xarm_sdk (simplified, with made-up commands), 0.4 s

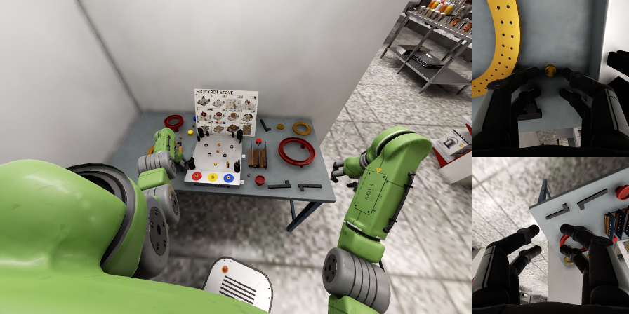R 529 -228 321, 28 -2 -96, 7 100 0, 30, tips 18 -23 146, 18 23 147, -18 23 147, -18 -23 147. L 498 550 18, 0 -1 -100, 12 -99 1, 30, tips 18 23 146, 18 -23 147, -18 -23 147, -18 22 147. Base. Head 21 52. Camera 104 30 838, 57 22 -79, 36 -93 0
right.set_servo_cartesian([528.7, -228.5, 320.7, -179.9, 16.0, 175.9])
right.set_gripper_position(200)
right.move_thumb(18.4, -23.1, 146.4)
right.move_index(18.4, 22.6, 146.8)
right.move_middle(-18.4, 22.6, 146.8)
right.move_ring(-18.4, -22.8, 146.5)
left.set_servo_cartesian([498.4, 550.5, 18.1, 179.7, 0.2, 7.2])
left.set_gripper_position(205)
left.move_thumb(18.4, 23.1, 146.5)
left.move_index(18.4, -23.4, 146.8)
left.move_middle(-18.4, -22.5, 146.6)
left.move_ring(-18.4, 22.5, 146.6)
base.move(0.0, 0.0, 0.0)
head.move(21.4, 52.2)

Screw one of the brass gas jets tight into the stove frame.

right.set_servo_cartesian([528.1, -229.1, 320.9, -180.0, 16.0, 175.9])
right.set_gripper_position(202)
right.move_thumb(18.4, -23.1, 147.0)
right.move_index(18.4, 22.9, 146.9)
right.move_middle(-18.4, 22.9, 146.9)
right.move_ring(-18.4, -23.0, 146.9)
left.set_servo_cartesian([498.5, 551.0, 13.0, 179.8, 0.0, 7.2])
left.set_gripper_position(207)
left.move_thumb(18.4, 22.7, 145.6)
left.move_index(18.4, -23.9, 146.9)
left.move_middle(-18.4, -23.2, 146.2)
left.move_ring(-18.4, 23.2, 146.2)
